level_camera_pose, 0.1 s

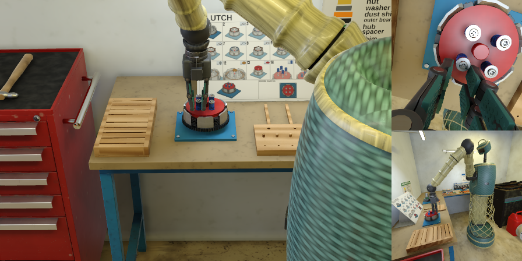R -14 778 1414, 0 100 0, 100 0 -2, 22. Base. Camera 895, -1 53 85, 100 3 0
R497694603500600500600500498022 B500500500

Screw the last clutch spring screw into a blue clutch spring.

R498694603500600499600500498021
